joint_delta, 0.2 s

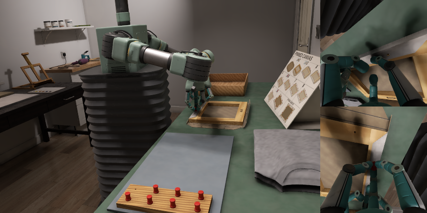R joints 75 22 -92 124 -142 111 96, 353 -45 49, 0 0 -100, -87 50 0, 6, tips 0 -11 145, 11 6 146, -10 5 145. L joints 59 31 -72 118 -139 109 126, 370 58 34, -13 -25 -96, 16 95 -26, 10, tips 0 -1 146, 17 -10 108, -17 -10 108. Torso joints 374. Base. Camera 440 -1264 441, -20 93 -29, 98 19 -8

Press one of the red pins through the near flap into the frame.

R493500495496494495500494t500515491i482488488m519489487 L496498495494495497499509t500515507i500500500m500500500 B500500500
